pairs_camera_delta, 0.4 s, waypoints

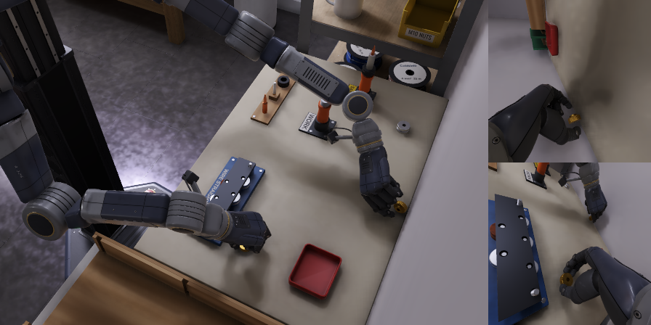R 4 175 1080, 2 61 80, 95 -25 17, 22, tips 16 27 124, 24 62 125, 6 64 125, -10 43 56, -22 42 51. L 341 93 1127, 72 62 32, 45 -76 48, 26, tips 15 -18 124, 15 -74 125, 6 -44 74, -10 -40 66, -22 -39 59. Base. Camera 1833, -2 -61 -80

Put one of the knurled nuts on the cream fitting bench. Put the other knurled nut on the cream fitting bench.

R: position x=+0 y=+0 z=+0 grip=-15 thumb thumb_x=+0 thumb_y=+16 thumb_z=-4 index index_x=-1 index_y=-8 index_z=-3 middle middle_x=+0 middle_y=-7 middle_z=-3 ring ring_x=+0 ring_y=+0 ring_z=+0 little little_x=+1 little_y=-1 little_z=+0 | L: position x=+9 y=+6 z=+2 rotation rx=+0.0 ry=+0.0 rz=-0.1 grip=-8 thumb thumb_x=+0 thumb_y=-4 thumb_z=+0 index index_x=+0 index_y=+3 index_z=+0 middle middle_x=+0 middle_y=+0 middle_z=+0 ring ring_x=+0 ring_y=+0 ring_z=+1 little little_x=+1 little_y=+0 little_z=+0 | base forward=+0 left=+0 turn_left=+0.0
